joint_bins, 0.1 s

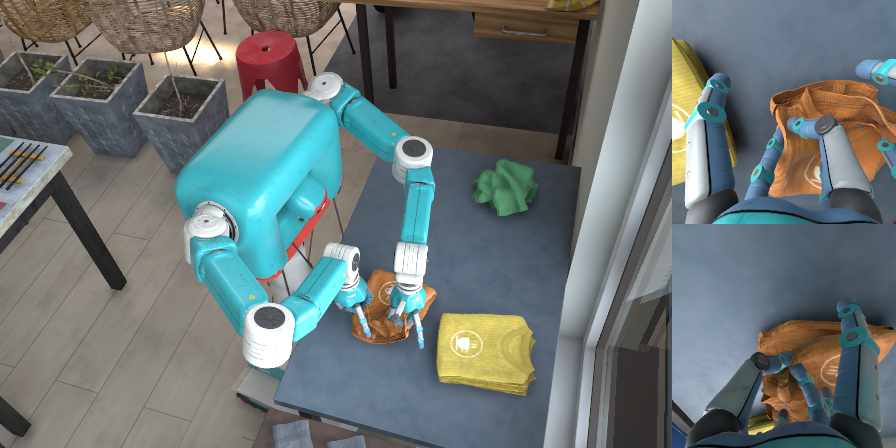R joints 87 53 -92 132 80 -69 47, 322 -147 66, 3 6 -100, 63 78 6, 1, tips 0 3 120, 75 0 122, 0 18 120, -75 0 122. L joints 87 1 -73 58 -94 79 -58, 450 -124 64, -2 -14 -99, -64 -76 12, 0, tips 0 14 121, 75 0 122, 0 0 123, -75 0 122. Torso joints 412. Base. Camera 839 -873 1369, -40 54 -74, 87 48 -12

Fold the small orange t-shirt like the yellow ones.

127 128 127 128 125 129 128 0 128 128 128 128 128 128 128 128 128 128 128 128 127 127 128 125 128 127 126 0 128 128 128 128 128 128 128 128 128 128 128 128 128 128 128 128
